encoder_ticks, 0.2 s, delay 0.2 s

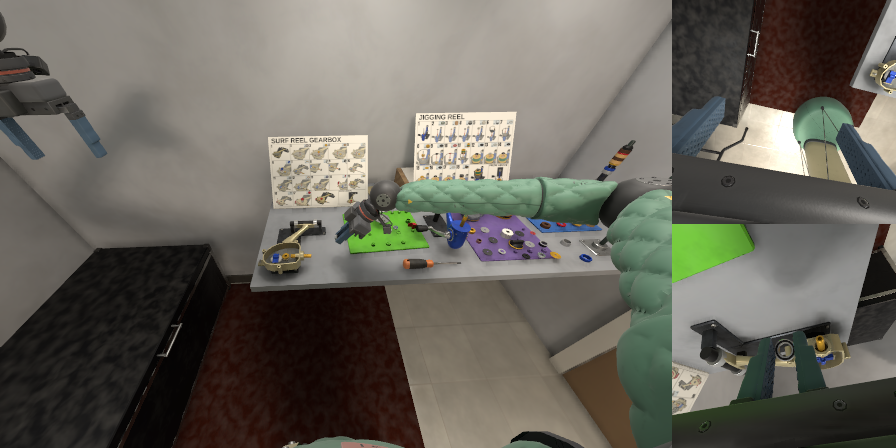R joints 82 49 -98 116 -87 44 -23, 666 -56 895, 5 60 -80, -100 9 0, 19. L joints 127 76 -106 113 106 -105 37, 603 498 1233, 0 0 -100, 0 -100 0, 110. Torso joints 656. Base. Head -4 41. Camera 128 -5 1426, 75 -5 -66, -7 -100 0
2986,2605,930,3373,1062,2554,1785,19,3495,2915,842,3330,3255,848,2474,110,656,0,0,2048,2002,2520

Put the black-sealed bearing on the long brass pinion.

2836,2603,997,3375,1175,2378,1587,0,3495,2915,841,3330,3255,849,2474,110,657,0,0,2048,2003,2520
